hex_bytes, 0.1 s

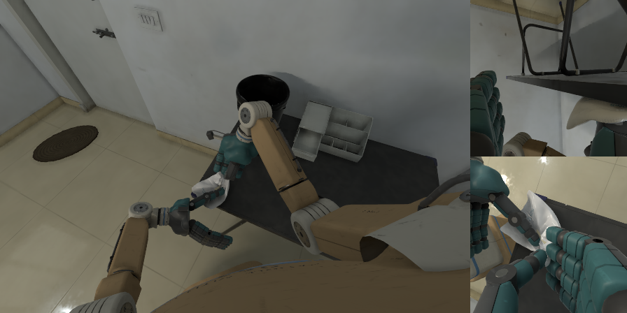R -24 652 403, -31 94 -13, 9 17 98, 0, tips 0 -13 181, 43 6 184, 14 7 184, -14 7 184, -43 6 184. L -52 732 263, 95 28 11, -10 -3 99, 156, tips 0 97 180, 43 -93 184, 14 -93 184, -14 -93 184, -43 -93 184. Camera 1488, 0 81 59, 100 0 0

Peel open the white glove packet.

7F88027F0800800800FFF8008008008008008008008008008008008008008008008008008008008008000AC8007FB7F4800800800800800800800800800800800800
